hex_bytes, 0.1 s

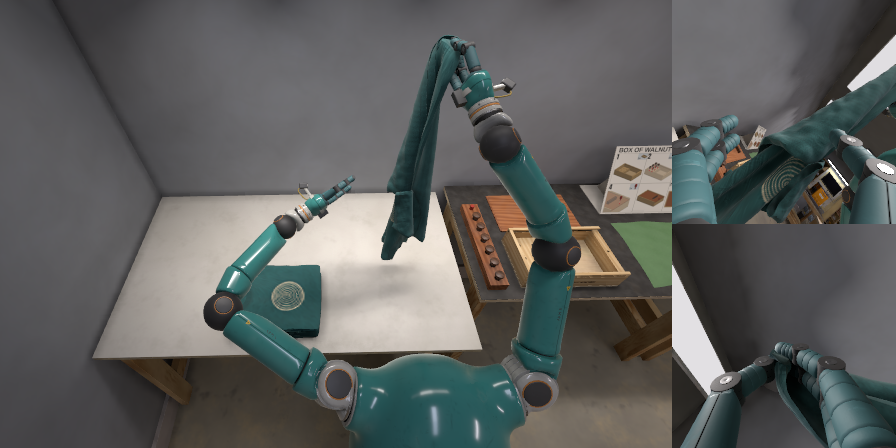R 247 306 749, -29 -42 86, 2 89 45, 0, tips 0 -7 145, 12 -1 145, -12 5 147. L 32 717 780, 81 -28 51, 11 -79 -61, 100, tips 0 59 146, 12 -58 147, -12 -58 147. Base. Camera 1201, 0 76 65, 100 1 0

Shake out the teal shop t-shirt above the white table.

800800800800800800FFF8008008008008008008008008007EF7EA81D7A57B573A351800800800800800800800800800800800800
